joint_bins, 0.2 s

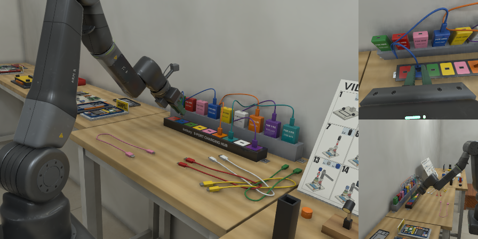R joints -21 28 103 -72 16 86, 634 141 77, 71 0 -70, 0 -100 0, 15. Torso joints 304. Base. Camera -130 -672 385, 65 70 -29, 74 -67 4

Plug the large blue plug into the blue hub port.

129 129 128 128 126 128 18 128 128 128 128
